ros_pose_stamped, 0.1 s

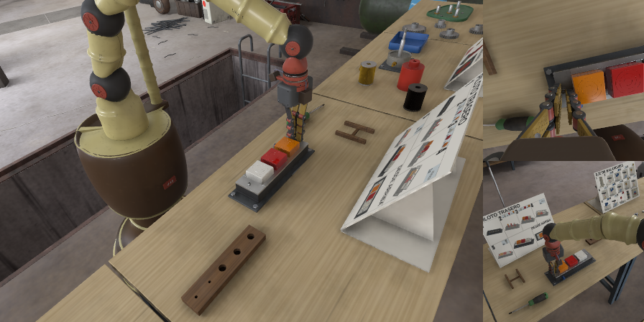R 620 208 64, 1 0 -100, -19 -98 0, 8. Base. Camera 1005 -461 628, -51 56 -65, 78 62 -8
pose: {position: {x: 0.6197, y: 0.2079, z: 0.0641}, orientation: {x: -0.995, y: 0.095, z: -0.003, w: 0.001}}
gripper: {position: 0.0077}
base: {forward: 0.0000, left: 0.0000, turn_left: 0.000}

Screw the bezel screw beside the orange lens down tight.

pose: {position: {x: 0.6204, y: 0.2086, z: 0.0632}, orientation: {x: -0.977, y: 0.213, z: -0.003, w: 0.000}}
gripper: {position: 0.0003}
base: {forward: 0.0000, left: 0.0001, turn_left: 0.000}
